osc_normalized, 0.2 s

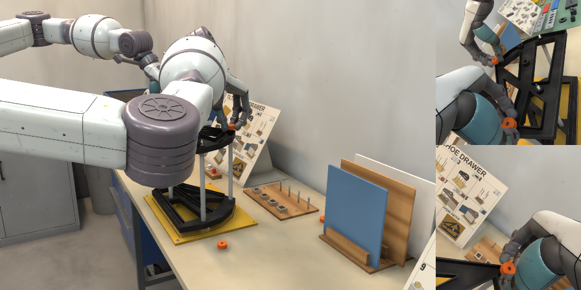R 807 -18 276, 0 1 -100, 99 16 0, 14, tips 21 41 153, 34 76 154, 8 76 154. L 677 160 277, 1 1 -100, -66 75 0, 14, tips 23 -41 152, 33 -76 154, 9 -75 154. Base. Camera 330 -981 547, 40 87 -30, 91 -42 -1

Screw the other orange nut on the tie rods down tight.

[0.003, 0.004, -0.003, 0.000, -0.002, -0.405, 1.00, 0.000, 0.019, -0.009, -0.001, -0.007, -0.001, 0.000, -0.006, -0.003, 0.000, 0.004, 0.001, 0.003, 0.005, -0.409, 0.99, -0.001, -0.013, -0.007, 0.000, 0.000, 0.000, 0.001, 0.012, -0.001, 0.000, 0.000, 0.000]
